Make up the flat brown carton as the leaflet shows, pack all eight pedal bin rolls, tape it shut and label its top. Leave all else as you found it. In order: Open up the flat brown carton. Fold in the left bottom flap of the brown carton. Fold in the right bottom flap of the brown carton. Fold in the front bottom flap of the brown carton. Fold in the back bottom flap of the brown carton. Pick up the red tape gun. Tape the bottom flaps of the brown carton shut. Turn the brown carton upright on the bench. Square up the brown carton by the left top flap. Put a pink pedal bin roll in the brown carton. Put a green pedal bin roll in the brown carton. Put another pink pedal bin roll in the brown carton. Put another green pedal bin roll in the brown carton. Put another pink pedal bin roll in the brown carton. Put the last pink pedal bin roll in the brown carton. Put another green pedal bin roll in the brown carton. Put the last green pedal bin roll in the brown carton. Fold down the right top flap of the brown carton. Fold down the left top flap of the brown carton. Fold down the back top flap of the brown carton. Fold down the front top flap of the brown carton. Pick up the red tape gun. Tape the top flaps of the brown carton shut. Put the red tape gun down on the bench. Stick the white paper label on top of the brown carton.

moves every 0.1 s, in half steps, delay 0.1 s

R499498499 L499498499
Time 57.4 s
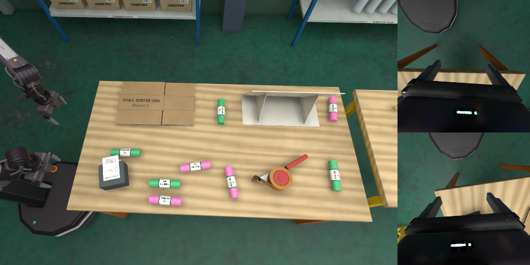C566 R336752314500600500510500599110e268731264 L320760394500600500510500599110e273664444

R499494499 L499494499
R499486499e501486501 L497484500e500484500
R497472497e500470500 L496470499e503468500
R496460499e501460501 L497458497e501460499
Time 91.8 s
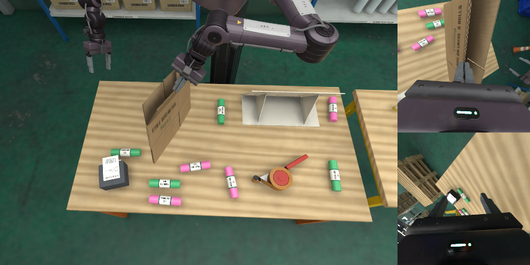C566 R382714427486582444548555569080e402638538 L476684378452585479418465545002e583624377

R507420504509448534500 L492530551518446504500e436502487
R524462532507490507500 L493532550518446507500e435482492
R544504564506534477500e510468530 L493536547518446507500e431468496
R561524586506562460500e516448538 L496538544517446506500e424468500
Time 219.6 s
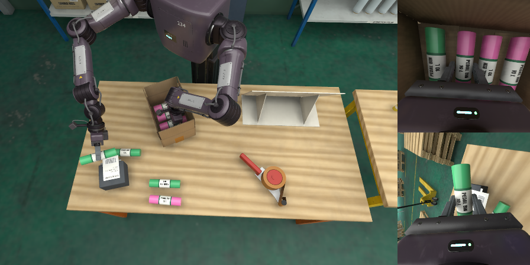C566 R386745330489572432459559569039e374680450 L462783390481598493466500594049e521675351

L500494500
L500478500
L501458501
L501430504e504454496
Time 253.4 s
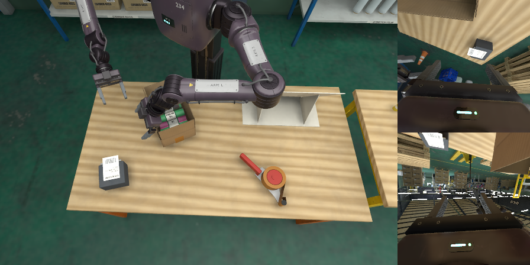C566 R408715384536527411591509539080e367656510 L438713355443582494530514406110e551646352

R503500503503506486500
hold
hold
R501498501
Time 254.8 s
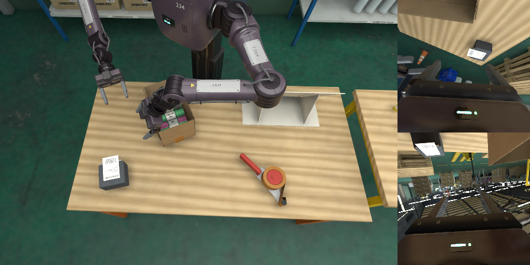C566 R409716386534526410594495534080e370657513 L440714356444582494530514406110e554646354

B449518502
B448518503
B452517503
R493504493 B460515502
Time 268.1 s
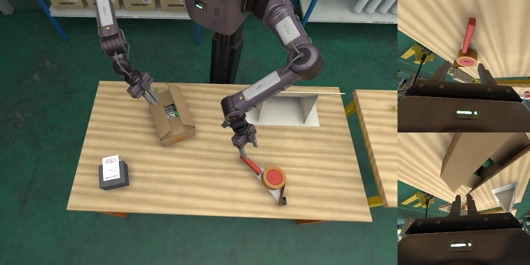C566 R449724388549582471551500586014e401650481 L558752336541579455570504571070e582644376

hold
hold
hold
hold
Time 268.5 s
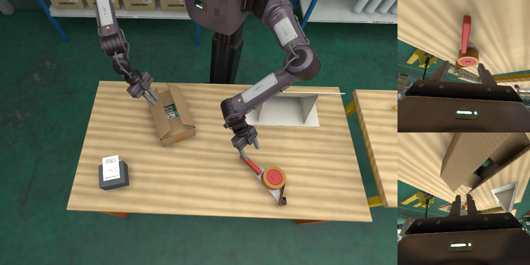C566 R449724388549582470551500586014e400650481 L559753336542579454574500568070e581645376

R499498504 L499498504
R497498506
L499498504
hold
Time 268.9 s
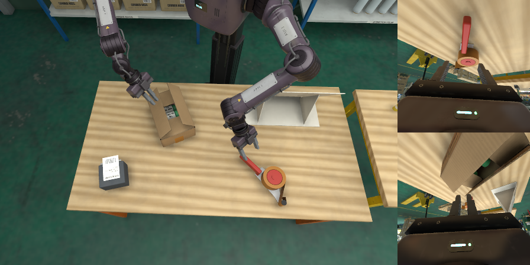C566 R449724388549582471551500586014e400650482 L559753336541579454574500568070e581645376

hold
hold
L508528491e501526499
L518560482e506554503
L527580473500498500500e496564504
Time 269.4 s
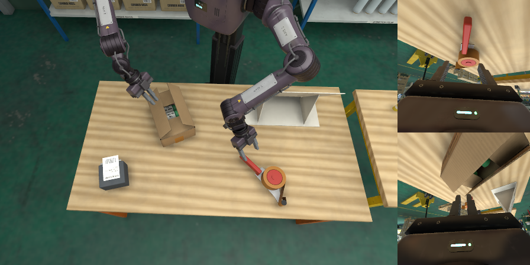C566 R449724388549582470551500586014e400649482 L559755335541579454574500568070e582647376

L528588469
L530586467
L531576469
L525558474
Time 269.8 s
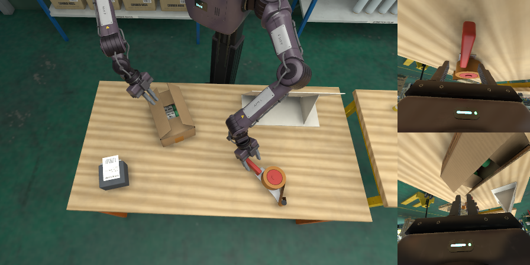C566 R449724388549582471551500586014e400649482 L565775328542579455573500569070e579660377

L518538482500500500460
L510516490500500500460
L501502499499502501460
hold
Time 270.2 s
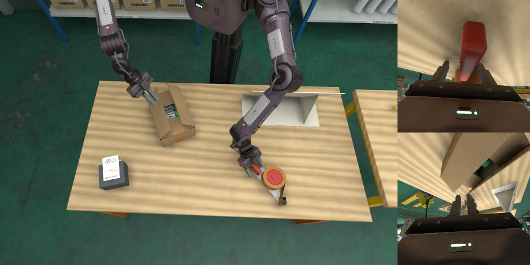C566 R449724388549582471551500586014e400649482 L570784323542579455573500569070e575666378

hold
L500496503500500500460
L500498503500500500460
L500498503500500500470
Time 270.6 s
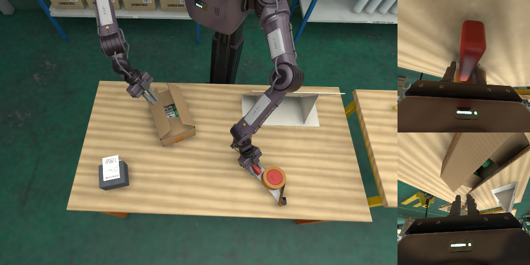C566 R449724388549582470551500586014e400649482 L570784323542579455573500568030e576666378

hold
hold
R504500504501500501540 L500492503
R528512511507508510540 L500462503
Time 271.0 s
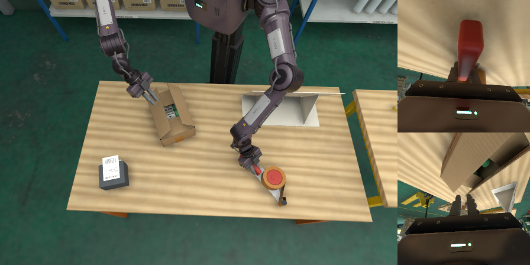C566 R449724388549582471551500586014e400649482 L570784323542579455573500568022e576666378

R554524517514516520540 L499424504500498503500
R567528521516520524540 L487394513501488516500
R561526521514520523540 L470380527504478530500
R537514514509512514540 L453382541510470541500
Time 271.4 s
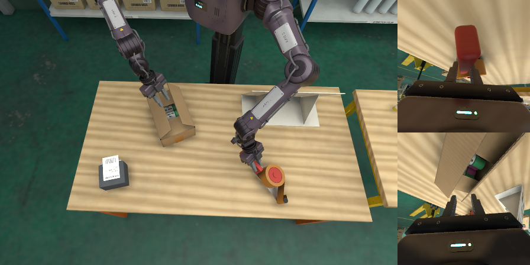C566 R461730391533591475561500579042e403650475 L567767325536583458569506572028e586655378

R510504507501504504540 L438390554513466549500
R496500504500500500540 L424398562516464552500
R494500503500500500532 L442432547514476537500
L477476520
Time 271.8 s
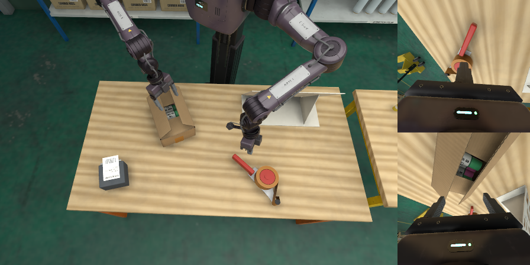C566 R463731392528593476564500577100e406650471 L554744336512595473544520587000e604645385

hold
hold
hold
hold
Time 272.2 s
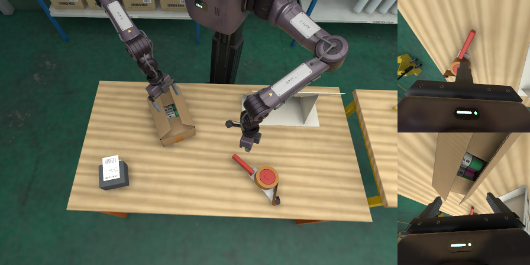C566 R463731392528593476564500577110e406650471 L553743337510596475542519589000e605645386

hold
L490512499491516475540
L482528493484530448540
L484540493484534436540
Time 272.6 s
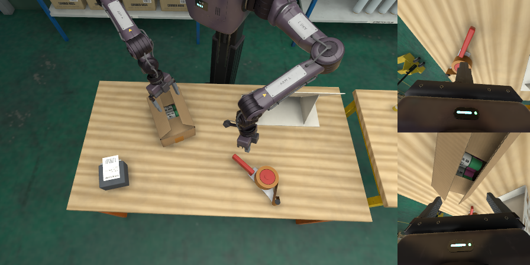C566 R464731392528593475564501577110e406650471 L552745337520593470552516584000e601645384

L494542494488530438540
L500524500493518462540
L501504504496506487540
L506496506499500499534
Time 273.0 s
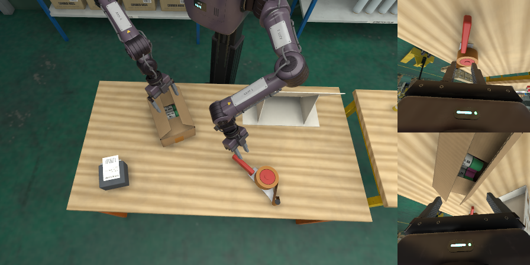C566 R463731392528593476564500577110e406650471 L550753335545579457569500572044e576650375

hold
hold
hold
hold
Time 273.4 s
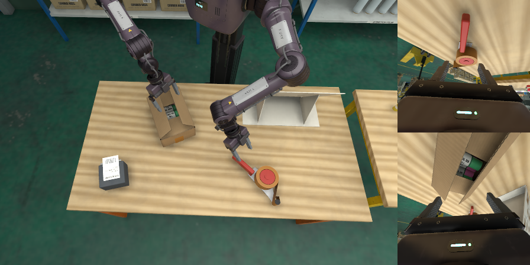C566 R464731392528593476564501577110e406650471 L551752335545579457569500573070e575650375

hold
hold
hold
L500498503
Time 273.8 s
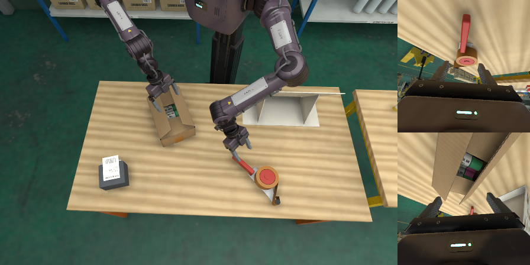C566 R463731392528593476564501577110e406650471 L550752335545579457569500573070e575650375

hold
L500500503
hold
hold
hold
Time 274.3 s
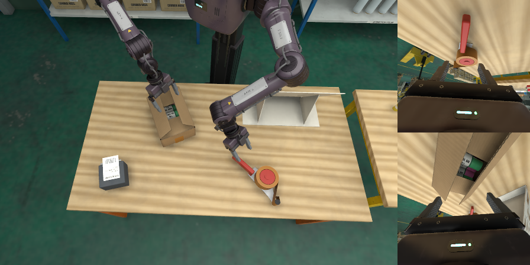C566 R463731392528593476564501577110e406650471 L550753335545579457569500573070e575651375

L508526494
L517560483500502500500
L523580477
L525588474500502500500
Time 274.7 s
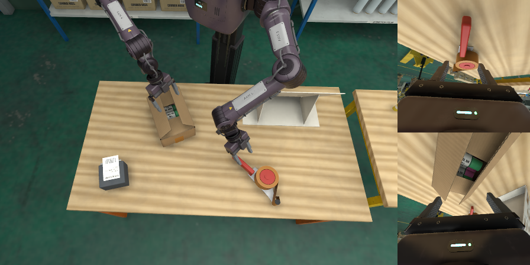C566 R463731392528593476564501577110e406650471 L553762332545579457569500572070e574654375

L528586472
L528576472499502501500
L525558477
L520538483500502500460
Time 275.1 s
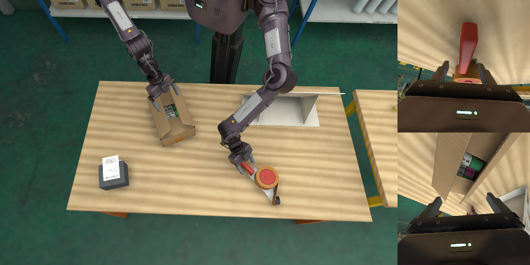C566 R463731392528593476564501577110e406650471 L559780326544579457570500572070e570664377

L511516491500502500460
L503502500499500501460
L500496503499500501500
L500496503500500500460
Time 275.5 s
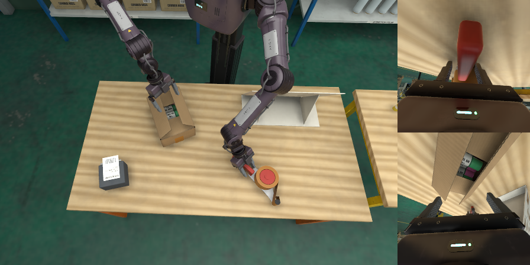C566 R463731392528593476564501577110e406650471 L561784324544579456570500571048e569668378

L500498503500500500460
hold
hold
L500496503
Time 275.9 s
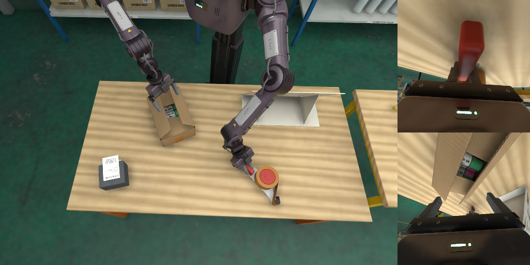C566 R463731392528593476564501577110e406650471 L561784324543579456571500571022e569668378

hold
L500490503
R501498504 L500462503
R503496506 L499428504500498500500
R501496507 L485402518503490511500
L466394534506482525500
